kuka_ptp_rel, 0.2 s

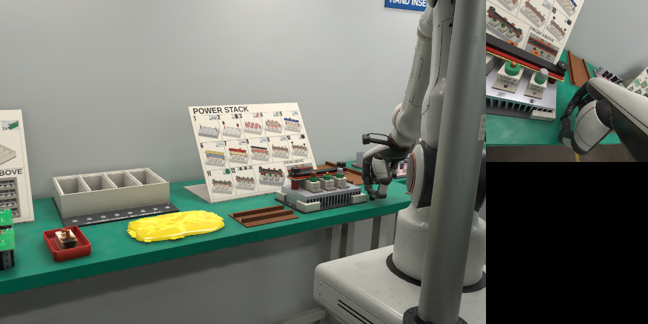R joints 41 10 130 76 13 -97, 495 -292 11, 3 -1 -100, 92 -39 3, 0, tips 24 50 154, 26 80 156, 9 62 92, -14 58 82, -31 59 75. Torso joints 428. Base. Camera -399 670 398, 85 -48 -22, -49 -87 2

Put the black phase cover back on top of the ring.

PTP_REL {A1 0.00, A2 -2.19, A3 -0.55, A4 -12.44, A5 1.00, A6 12.20}
SET_middle({middle_x 0.0, middle_y 1.2, middle_z -1.0})
SET_ring({ring_x -0.6, ring_y 1.0, ring_z -0.9})
SET_little({little_x -0.2, little_y 0.6, little_z -1.1})
